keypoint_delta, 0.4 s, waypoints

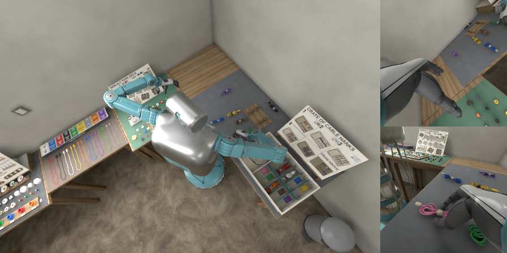R 122 1434 456, -48 84 -27, -49 0 87, 18, tips 15 24 124, 15 69 126, 6 44 74. L -350 1142 803, 0 100 0, -87 0 -49, 96, tips 15 12 123, 21 -106 124, 4 -106 125. Base. Camera 1450, -16 91 38, 98 17 0

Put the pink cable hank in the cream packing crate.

R500500500496500507505500492t500505500i500493500m500500500 L500500500 B500500500
